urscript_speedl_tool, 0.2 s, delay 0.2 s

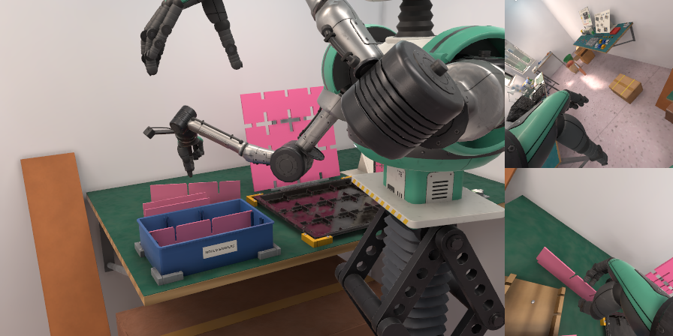R -208 447 1501, 10 99 13, -14 -11 98, 32, tips 15 23 124, 24 71 126, 7 71 125, -10 41 66, -22 39 60. L -83 58 721, 0 100 -1, 98 0 19, 96, tips 15 12 123, 21 -106 124, 4 -106 125, -13 -107 122, -28 -104 102. Base. Camera 592, -1 29 96, 100 3 0

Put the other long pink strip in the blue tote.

speedl(in_tool([-0.011, 0.072, 0.089, 0.04, 0.15, 0.12]), a=5) # right
rq_move(168) # right
set_thumb([0.000, 0.000, 0.000]) # right
set_index([0.000, 0.000, 0.000]) # right
set_middle([0.000, 0.000, 0.000]) # right
set_ring([0.000, 0.000, 0.000]) # right
set_little([0.000, 0.000, 0.000]) # right
speedl(in_tool([0.000, 0.000, 0.000, 0.00, 0.00, 0.00]), a=5) # left
rq_move(0) # left
set_thumb([0.000, 0.000, 0.000]) # left
set_index([0.000, 0.000, 0.000]) # left
set_middle([0.000, 0.000, 0.000]) # left
set_ring([0.000, 0.000, 0.000]) # left
set_little([0.000, 0.000, 0.000]) # left
set_base([0.000, 0.000, 0.00])
